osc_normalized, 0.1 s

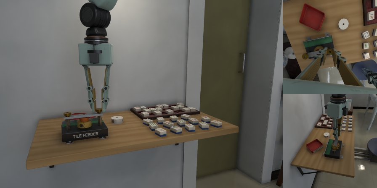R 705 551 117, 0 0 -100, -34 -94 0, 25. Camera -105 684 312, 92 -36 -18, -36 -93 0

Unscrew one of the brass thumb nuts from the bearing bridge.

[0.000, 0.000, 0.000, 0.000, 0.001, 0.237, 0.78]
